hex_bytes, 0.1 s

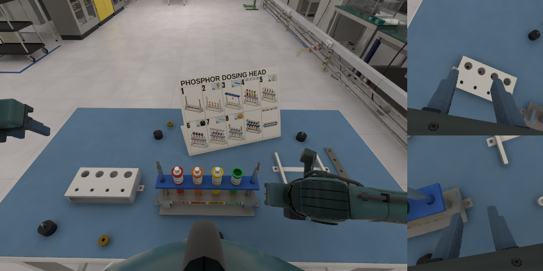R 195 461 248, 4 87 50, 100 0 -9, 34. L -399 306 323, -8 86 51, 99 -1 16, 45. Base. Head 0 45. Camera 611, 0 70 71, 100 0 0

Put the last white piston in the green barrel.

7DC9068937C4802866B16800800800800800800986800800800800800
